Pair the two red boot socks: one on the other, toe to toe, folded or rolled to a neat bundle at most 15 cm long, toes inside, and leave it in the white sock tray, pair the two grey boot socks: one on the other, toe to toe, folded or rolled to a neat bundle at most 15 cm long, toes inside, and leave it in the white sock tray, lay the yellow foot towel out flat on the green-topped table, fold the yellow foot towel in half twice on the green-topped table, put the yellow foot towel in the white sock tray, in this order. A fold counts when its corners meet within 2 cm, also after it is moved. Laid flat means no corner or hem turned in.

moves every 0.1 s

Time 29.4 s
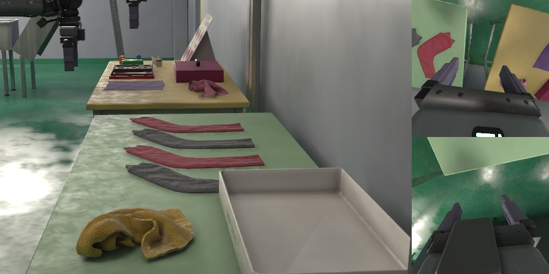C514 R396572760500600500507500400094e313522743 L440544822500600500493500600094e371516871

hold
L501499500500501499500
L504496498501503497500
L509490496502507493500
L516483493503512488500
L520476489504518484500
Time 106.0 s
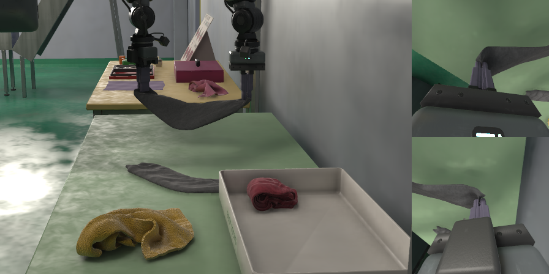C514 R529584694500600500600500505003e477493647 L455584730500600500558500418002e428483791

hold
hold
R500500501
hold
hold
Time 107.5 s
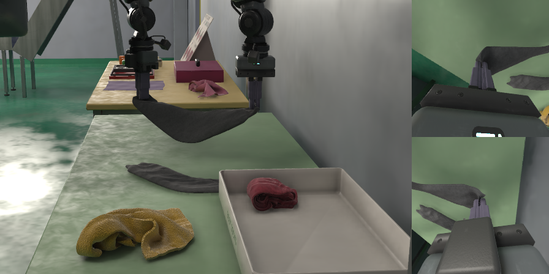C514 R532583654500600500600500505003e479493610 L458583690500600500558500418002e431483755

B483437500
B483437500
B484439499
B485444499
B486450499
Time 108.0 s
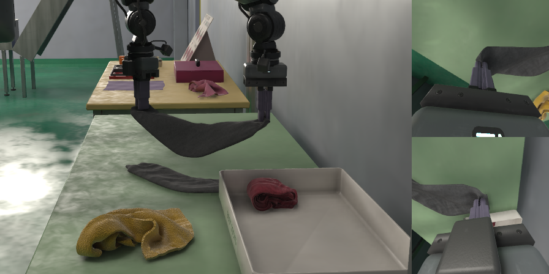C514 R535583618500600500600500505003e482493574 L460583654500600500557500418002e434483719

B488456499
B491464499
B493473500
B495482500
B498492500
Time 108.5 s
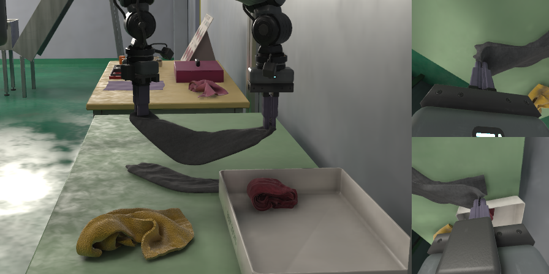C514 R536583601500600500600500504003e483493555 L461583638500600500557500418002e435483700

hold
hold
B500500500
hold
R500500498 L499500498
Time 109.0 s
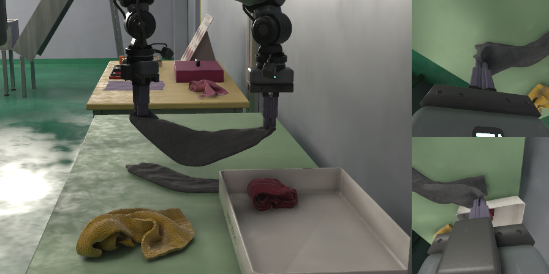C514 R536583602500600500600500504003e483493555 L461583638500600500557500418002e435483700

R498500494 L497500494
R494500488 L494501487
R489501475500499500500 L488501473500499500500
R485502464 L482501462500498500500
R483502460500499500500e495489454 L480502458
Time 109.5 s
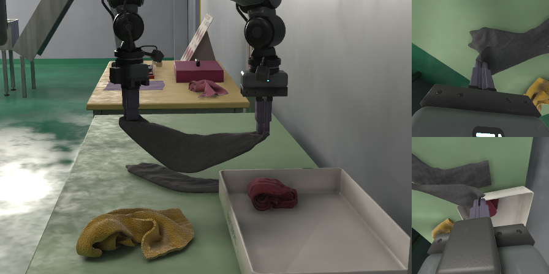C514 R530584589500600500600500505003e483492541 L455584625500600500559500419002e438485692

R484504462500498500500e493489459 L480504460500499500500
R490510476e495499475 L487510475
R497518492 L496517492500499500500
R504524511 L504524511
R510528523 L510529523e498514513
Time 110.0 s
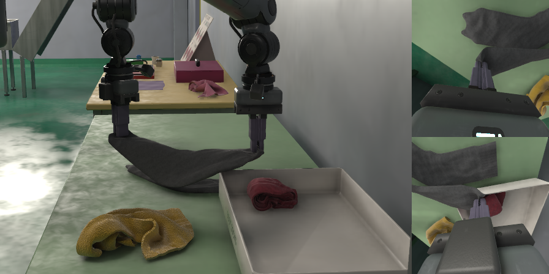C514 R528593583500600500600500507003e481493532 L452593619500600501560500420002e441491683

R512530528 L513530528e497512519
R512530527 L512529528e496514517
R512528526 L511528525
R511527524 L511527523
R509524519 L509524520
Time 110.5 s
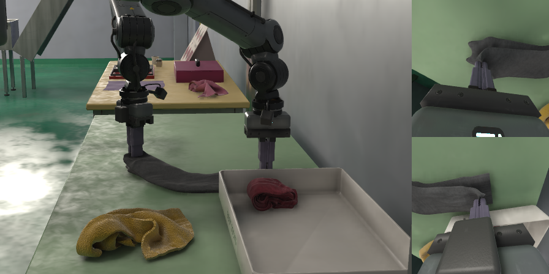C514 R534609598500600500600500507003e483505554 L458609633500600500560500420002e440499691

R507522514 L507521515
R504516508 L504516508
R502510504500500500509 L502510504500500500512
R504504501 L499504503
R505501501500500499521 L497500505500500500527
